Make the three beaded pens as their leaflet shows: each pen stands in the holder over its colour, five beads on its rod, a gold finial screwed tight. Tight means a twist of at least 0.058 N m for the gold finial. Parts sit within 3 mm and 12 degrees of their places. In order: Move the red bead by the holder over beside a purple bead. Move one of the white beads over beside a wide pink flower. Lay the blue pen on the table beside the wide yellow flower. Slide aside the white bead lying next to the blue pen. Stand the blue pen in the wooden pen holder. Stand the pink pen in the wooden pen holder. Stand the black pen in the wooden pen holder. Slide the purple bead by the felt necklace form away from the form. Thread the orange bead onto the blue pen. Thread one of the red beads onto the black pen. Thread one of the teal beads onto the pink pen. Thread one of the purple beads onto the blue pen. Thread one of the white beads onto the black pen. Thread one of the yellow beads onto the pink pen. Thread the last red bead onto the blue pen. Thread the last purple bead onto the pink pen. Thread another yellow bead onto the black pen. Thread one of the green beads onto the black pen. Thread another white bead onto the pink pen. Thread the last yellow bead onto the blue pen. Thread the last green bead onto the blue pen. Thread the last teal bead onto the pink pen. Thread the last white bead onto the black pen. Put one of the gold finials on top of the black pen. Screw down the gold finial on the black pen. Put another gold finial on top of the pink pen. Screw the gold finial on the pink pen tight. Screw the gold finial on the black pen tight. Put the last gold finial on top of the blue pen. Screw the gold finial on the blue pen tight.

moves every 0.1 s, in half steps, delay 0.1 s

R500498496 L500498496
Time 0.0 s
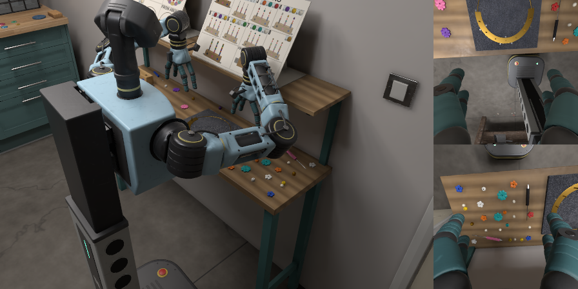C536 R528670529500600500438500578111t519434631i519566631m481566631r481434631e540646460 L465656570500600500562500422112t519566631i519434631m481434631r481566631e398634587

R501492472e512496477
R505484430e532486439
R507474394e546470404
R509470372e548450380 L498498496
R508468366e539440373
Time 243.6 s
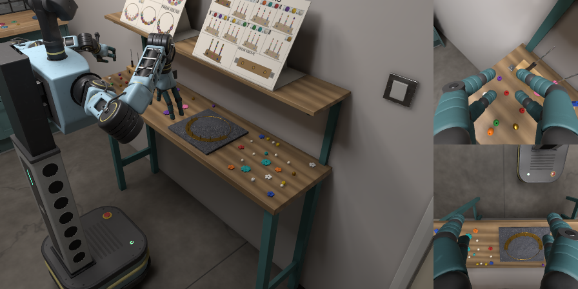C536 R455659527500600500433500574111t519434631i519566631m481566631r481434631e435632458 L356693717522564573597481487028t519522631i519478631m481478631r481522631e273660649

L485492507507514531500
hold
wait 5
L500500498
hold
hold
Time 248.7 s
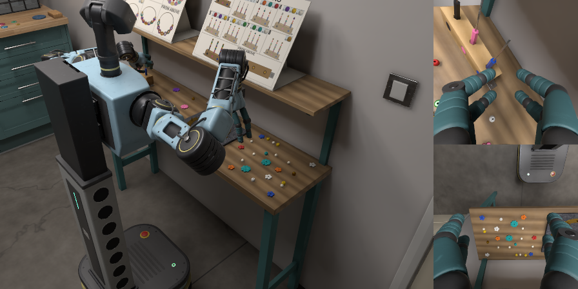C536 R510659494500600500433500574111t519434631i519566631m481566631r481434631e489632426 L405697694528566570584447516028t519522631i519478631m481478631r481522631e326664614

L426516500465448426500
L423514502463448428500e487564432
L423514502461448428500e492556437
L421514504459448429500
L419514504457448431500
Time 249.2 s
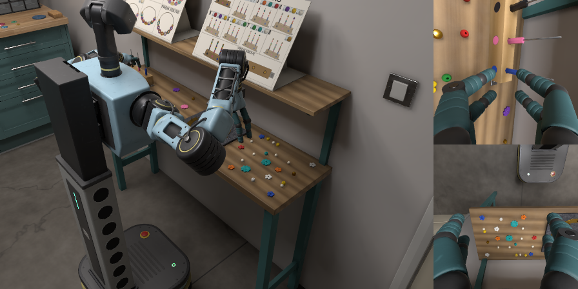C536 R510659494500600500433500574111t519434631i519566631m481566631r481434631e489632426 L392700694537566565540426553028t519522631i519478631m481478631r481522631e323676602

L417516506455448433500
L417516508452448435500
L415516509452448437500
L413518509450448439500
L411518509448448440500
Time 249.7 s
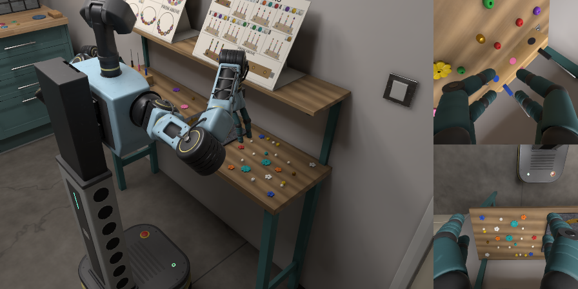C536 R510659494500600500433500574111t519434631i519566631m481566631r481434631e489632426 L375703696546567558481443580028t519522631i519478631m481478631r481522631e325684594

L411520509446446442500
L410522511443446444500
L415522509445450448500
L437516508461464464500
hold
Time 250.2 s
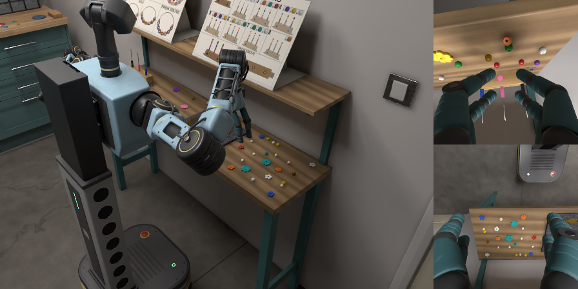C536 R510659494500600500433500574111t519434631i519566631m481566631r481434631e489632426 L357708698554568550437493578028t519522631i519478631m481478631r481522631e327687595

L488502501493492493500
hold
L500498498
hold
Lt500502501i500498501m500498501r500502501
Lt500513503i500487503m500487503r500513503
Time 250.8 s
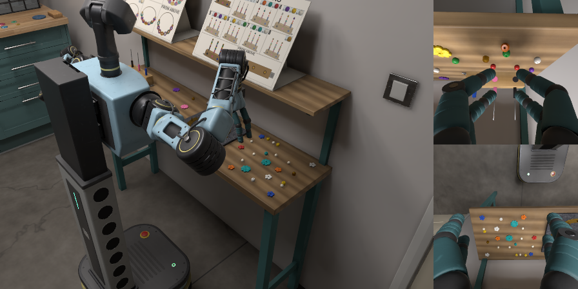C536 R510659494500600500433500574111t519434631i519566631m481566631r481434631e489632426 L354708698555568549433501574028t519522631i519478631m481478631r481522631e327686596

Lt500526503i500471503m500471503r500528503
Lt500536500i500465500m500463500r500535500
Lt500531497i500467497m500467497r500533497
hold
hold
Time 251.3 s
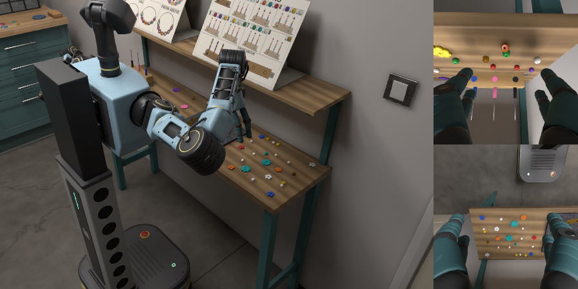C536 R510659494500600500433500574111t519434631i519566631m481566631r481434631e489632426 L354708698555568549433501574109t519563632i519438632m481438632r481562632e327686596

Lt500503499
hold
L504504502495504506500t500489500i500511500m500512500r500488500
L511514507488514515500t500488500
L519522510484522522500t500489500i500511500m500511500r500489500
L523524512479528528500t500490499i500510499m500510499r500490499
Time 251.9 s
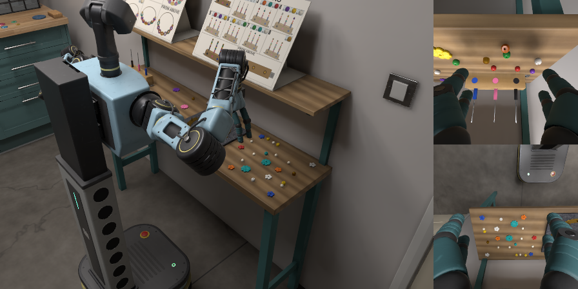C536 R509659494500600500433500574111t519434631i519566631m481566631r481434631e489632426 L355709698554570546435500576099t519557632i519442632m481443632r481557632e327685598

L519520510483524526500t500489499i500510500m500511499r500489499
L511512507t500489494i500510496m500511494r500489494
Lt500486486i500511489m500513487r500487487
Lt500484483i500515485m500517483r500484483
Lt500487486i500515484m500514485r500486485
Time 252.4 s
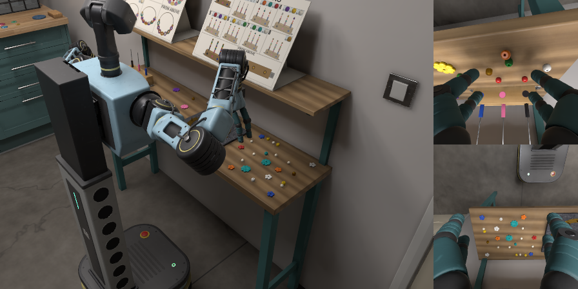C536 R510659494500600500433500574111t519434631i519566631m481566631r481434631e489632426 L358714700548582531446500584061t519537622i519459626m481461624r481539624e327677607

Lt500491490i500512487m500510489r500490489
Lt500493495i500509491m500508493r500492493
Lt500498498i500507495m500506496r500494496
Lt500497499i500502498m500502498r500497498
Li500503498m500502499r500498499
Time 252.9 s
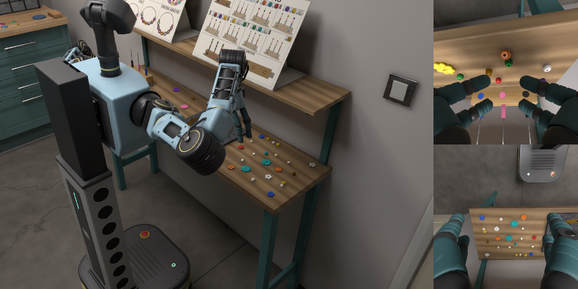C536 R510659494500600500433500574111t519434631i519566631m481566631r481434631e489632426 L358714700548582531446500584033t519524610i519475610m481476610r481524610e327677607

L500504500498492500500t500497499i500501499m500503499r500497499
L502514502498480500500t500499500i500502500m500501500r500499500
L501526506498468500500i500501500
L501532506500460498500t500501500
L501534506500458498500
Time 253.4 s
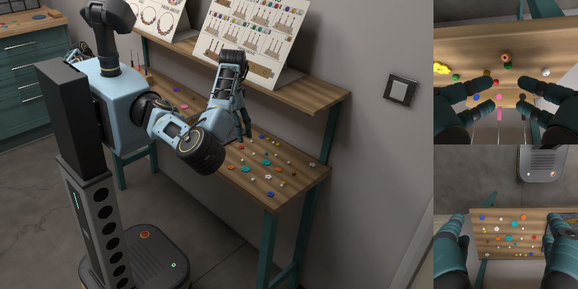C536 R510659494500600500433500574111t519434631i519566631m481566631r481434631e489632426 L358716701545582534439500579028t519521609i519478609m481478609r481522609e327678606

L501532506500462500500
L502528504500470500500
L502526504500478500500
L502524502
L502522502
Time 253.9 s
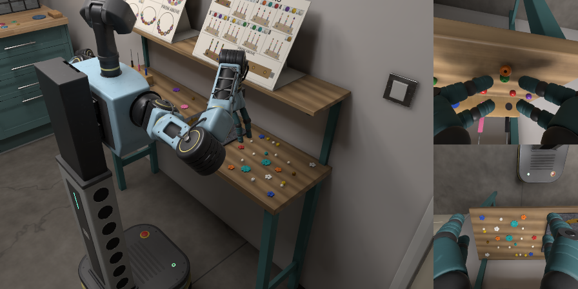C536 R510659494500600500433500574111t519434631i519566631m481566631r481434631e489632426 L358722702536582544421501562029t519522609i519478609m481478609r481522609e327682603

L502518502500498500500
hold
L500502500
hold
Lt500495500i500505500m500505500r500495500
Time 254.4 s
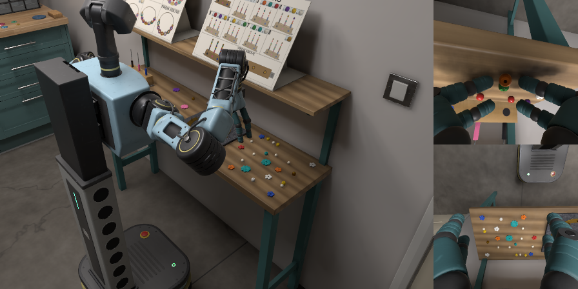C536 R510659494500600500433500574111t519434631i519566631m481566631r481434631e489632426 L358726703534582545420501559028t519522609i519478609m481478609r481522609e328682603

hold
Li500505500m500505500r500495500
Lt500496500i500505500m500505500r500495500
Lt500496500i500505500m500505500r500495500
Lt500496500i500505500m500505500r500495500
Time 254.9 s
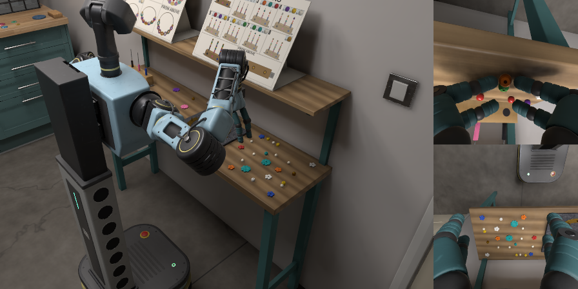C536 R510659494500600500433500574111t519434631i519566631m481566631r481434631e489632426 L358726703534582545420501559014t519515608i519485609m481485609r481515609e328682603

Lt500496500i500505500m500505500r500495500
Lt500501500i500499500m500505500r500495500
Lt500501500i500499500m500505500r500495500
Lm500505500r500495500
Lm500505500r500495500
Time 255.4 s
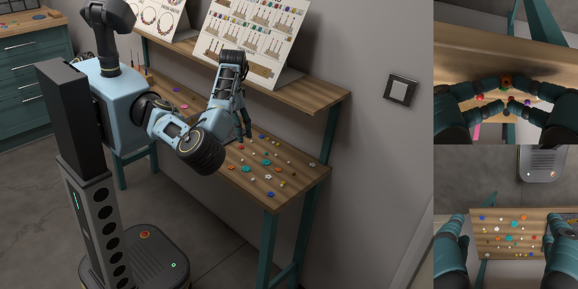C536 R510659494500600500433500574111t519434631i519566631m481566631r481434631e489632426 L358726703535582545420501559013t519514609i519486609m481491609r481508609e328682603

Lt500499500i500502499m500501499r500499499
Lt500497499i500505498m500502497r500498497
L500494498t500496498i500507496m500504495r500496495
L500482498502498502500t500497498i500505497m500504497r500496497
L504472498500500504500t500498499i500503498m500502499r500498499
L510468499493502507500i500502499m500501500r500499500
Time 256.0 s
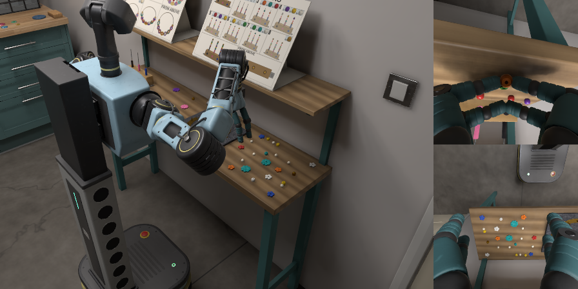C536 R510659494500600500433500574111t519434631i519566631m481566631r481434631e489632426 L358724703534582546419500559010t519513608i519488608m481494607r481506608e328682602

L522474502487506511500
L535484508478510518500
L545494513472512521500
L551500515469514525500
L549502513469514525500i500504498m500502498r500498498
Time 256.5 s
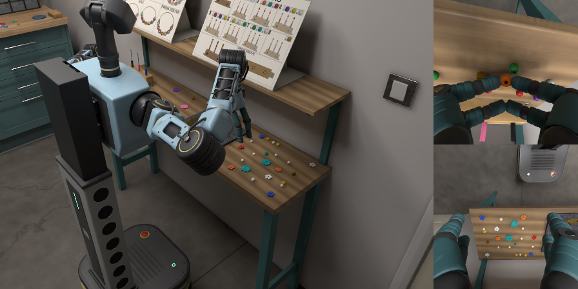C536 R509659494500600500433500574111t519434631i519566631m481566631r481434631e489632426 L364721704527590533423500564010t519513608i519487609m481493608r481507608e329675611

L539502512473512523500m500503498r500497498
L527500509478510522500t500497498i500505497
L517500510480508520500i500506496m500504497r500496497
L519504510480508522500t500496498m500505497r500495497
L525510509477510524500m500504497r500496497
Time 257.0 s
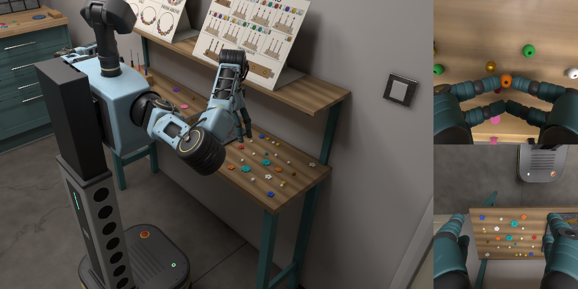C536 R510659494500600500433500574111t519434631i519566631m481566631r481434631e489632426 L371723706514598514428500570010t519513608i519488609m481494608r481506608e338661626

L531514507479512524500
L530518505484510520500m500504497r500496497
L520520500491506513500
L510522499495504508500
L502522496t500498499i500505498m500503498r500497498
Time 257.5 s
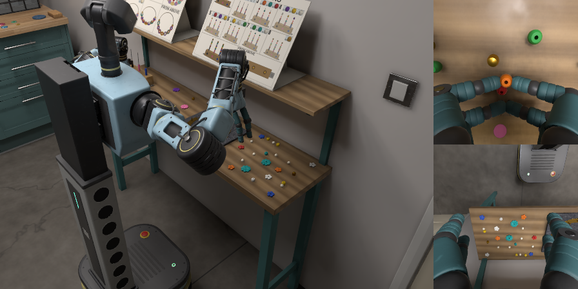C536 R510659494500600500433500574111t519434631i519566631m481566631r481434631e489632426 L376726707501600501432500574009t519513608i519488608m481494608r481506608e354667633

L500520498t500499500i500502499m500501500r500499500
hold
Lm500501499r500499499
Lt500498499
hold
hold
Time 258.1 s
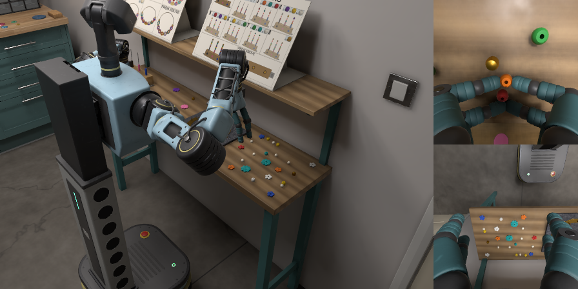C536 R510659494500600500433500574111t519434631i519566631m481566631r481434631e489632426 L376729707500600500433500574010t519513609i519487609m481493608r481507608e356668634

Lt500499499i500502499m500501499
Lt500499500i500501500m500501500r500499500
Lt500502500i500498500m500498500r500502500
L500498498t500504500i500496500m500496500r500504500
L500484498t500507500i500493500m500491500r500509500
L498466498t500512500i500488500m500486500r500515500
L498442498t500507500i500492500
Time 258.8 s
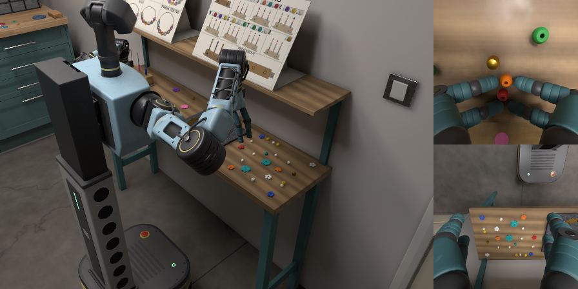C536 R510659494500600500433500574111t519434631i519566631m481566631r481434631e489632426 L376728707500600500433500574020t519519609i519483609m481488608r481512608e356668633

L498432498t500503500i500496500m500492500r500508500
L500444498498500500500t500499500
hold
L500488498
hold
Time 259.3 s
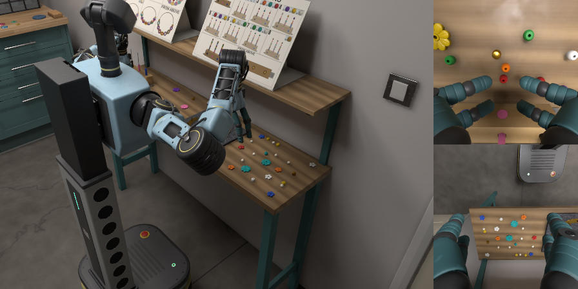C536 R510659494500600500433500574111t519434631i519566631m481566631r481434631e489632426 L376718707500600500433500574031t519523609i519476609m481478609r481522609e354665634

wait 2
Lt500501503i500499503m500498503r500502503
Lt500510513i500490513m500489513r500511513
Lt500524520i500474521m500473521r500527521
Lt500537518i500465519m500465519r500535519
Lt500531510i500468511m500468511r500532511
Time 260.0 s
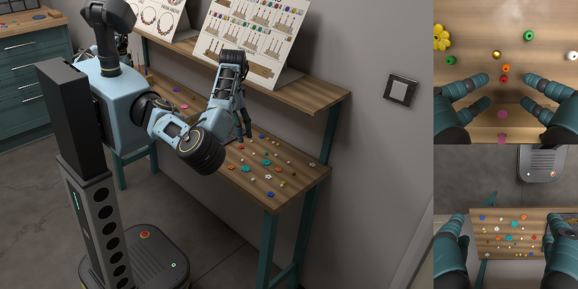C536 R510659494500600500433500574111t519434631i519566631m481566631r481434631e489632426 L376718707500600500433500574051t519534622i519467621m481467621r481533621e354665634

Lt500518502i500482503m500482503r500518503
Lt500507500i500490500m500490500r500510500
hold
Lt500501500
L496498498507498495500t500488500i500511500m500512500r500488500
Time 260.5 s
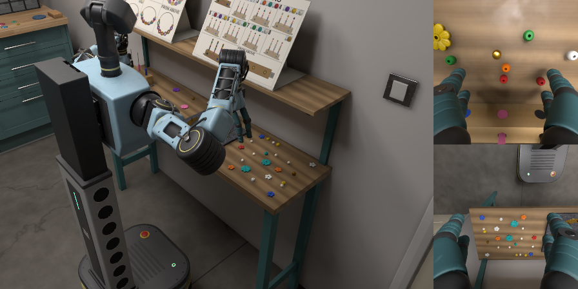C536 R510659494500600500433500574111t519434631i519566631m481566631r481434631e489632426 L376718707500600500433500574112t519566631i519435631m481435631r481565631e354665634

L492496495518494484500m500512500r500488500
L491494493525492476500t500490499i500510499m500511499r500489499
L489490491527492473500t500491499i500509499m500510499r500490499
L493488491525494472500t500490500i500510500m500511500r500489500e423372470
L505488490525494472500t500489500i500511500m500512500r500488500e459326484
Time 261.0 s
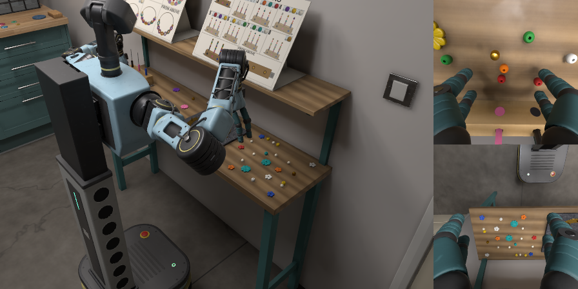C536 R509659494500600500433500574111t519434631i519566631m481566631r481434631e489632426 L374718707511598513430499571087t519551631i519448631m481449631r481550631e339656628

L505490490527492471500t500488500i500511500m500512500r500488500
L497492490529488469500t500489500i500511500m500512500r500488500
L483492490532486467500t500489500i500511500m500512500r500488500
L477490490534486467500t500488500i500512500m500512500r500488500
L479488488535486467500t500488500i500512500m500512500r500488500
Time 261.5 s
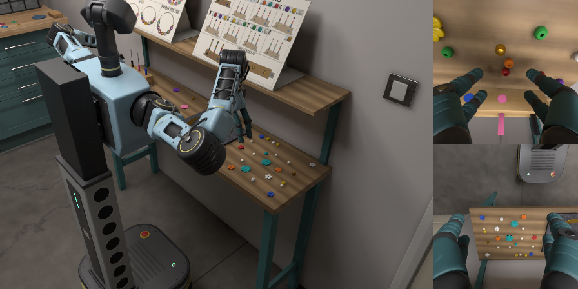C536 R510659494500600500433500574111t519434631i519566631m481566631r481434631e490632426 L376717706528591531427499568057t519535631i519462631m481465631r481535631e336632625

L481478486533488473500t500495500i500512500m500505500r500495500
L485458486526490479500t500495500i500506500m500505500r500495500
L489450489518494484500t500499500m500501500r500499500
L493462491t500494498i500506498m500508498r500492498
Lt500498500i500503500m500503500r500497500
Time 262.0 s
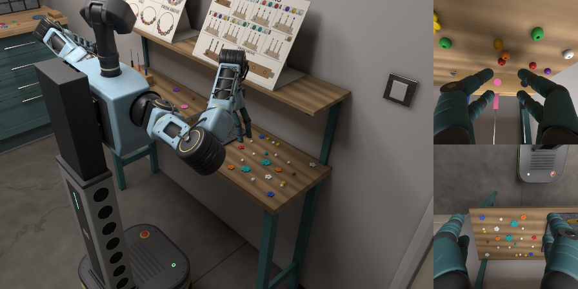C536 R510659494500600500433500574111t519434631i519566631m481566631r481434631e490632426 L372711704540576551421500562033t519524631i519475632m481475631r481525631e329626616

Lt500495499i500508498m500507498r500493498
Lt500501501i500500501m500499501r500501501
Li500499500
L500500500502500500500
L498512500511500493500t500501500
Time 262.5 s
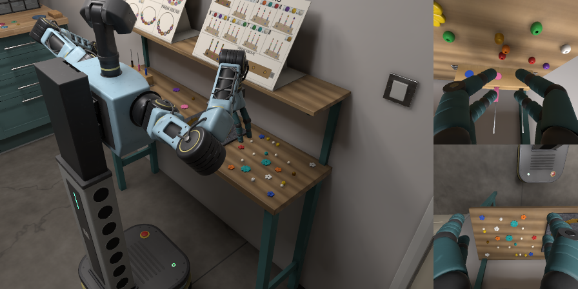C536 R510659494500600500433500574111t519434631i519566631m481566631r481434631e490632426 L372709704541574553421500561027t519522631i519479631m481479631r481521631e328626615

L498530502522500484500
L500540502528500479500
L504546502528500479500
L508542501524500482500
L510538501517500488500
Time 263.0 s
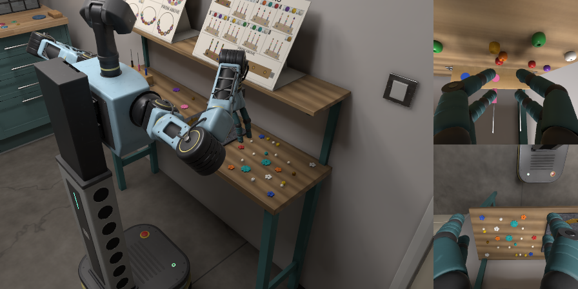C536 R509659494500600500433500574111t519434631i519566631m481566631r481434631e490632426 L371715705549561563421500561028t519522631i519478631m481478631r481522631e321638611

L510530499
L508524501504500496500
L504516500
hold
hold
